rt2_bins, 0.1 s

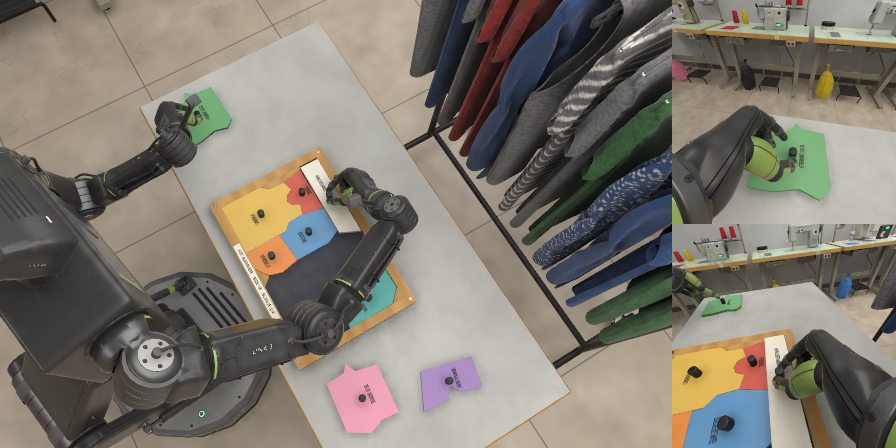R 543 -92 43, -49 43 -76, 64 77 2, 4, tips 15 33 125, 16 59 126, 6 44 66, -10 41 58, -21 41 53. L 428 291 55, 58 16 -80, 26 -97 0, 17, tips 15 -24 124, 15 -69 125, 6 -43 74, -10 -40 66, -21 -39 59. Base. Camera 212 -477 1336, 21 24 -95, 74 -67 0

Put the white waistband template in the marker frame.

0 128 128 127 128 128 128 255 128 128 128 128 128 128 128 128 128 128 128 128 128 128 128 128 128 128 128 128 128 211 128 128 128 128 128 128 128 128 128 128 128 128 128 128 128 128 128 128
